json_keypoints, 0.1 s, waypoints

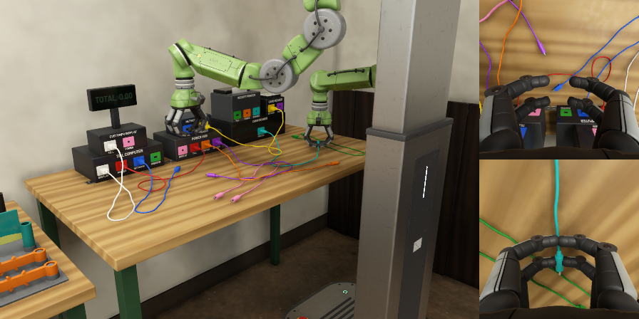R 328 -153 13, 1 0 -100, 79 62 1, 0, tips 19 -6 130, 18 5 128, -18 10 130, -18 -11 130. L 425 385 145, 0 0 -100, -1 100 0, 27, tips 18 21 131, 18 -21 131, -18 -21 131, -18 21 131. Base. Camera -666 1097 477, 72 -62 -31, -65 -76 -2
{"right": {"points": [327.1, -153.4, 132.9, 320.0, -159.5, 12.9, 335.7, -147.1, 13.0], "thumb": [19.2, -5.9, 129.6], "index": [18.4, 5.2, 128.2], "middle": [-18.4, 10.3, 129.7], "ring": [-18.4, -10.7, 129.7]}, "left": {"points": [424.8, 384.6, 265.0, 424.4, 408.1, 145.1, 424.8, 361.6, 145.0], "thumb": [18.0, 21.3, 130.7], "index": [18.4, -21.2, 130.6], "middle": [-18.4, -21.2, 130.6], "ring": [-18.4, 21.2, 131.0]}, "base": [0.0, 0.0, 0.000]}

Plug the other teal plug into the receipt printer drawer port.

{"right": {"points": [327.9, -153.2, 146.4, 320.2, -159.7, 26.4, 336.1, -147.5, 26.4], "thumb": [18.3, 20.3, 104.1], "index": [18.4, -29.8, 92.0], "middle": [-18.4, -29.2, 90.2], "ring": [-18.4, 29.9, 89.5]}, "left": {"points": [424.6, 385.6, 264.7, 424.7, 409.1, 144.7, 425.0, 361.8, 144.7], "thumb": [18.1, 21.8, 130.5], "index": [18.4, -22.2, 130.9], "middle": [-18.4, -21.9, 130.9], "ring": [-18.4, 21.7, 130.9]}, "base": [0.0, 0.1, 0.000]}
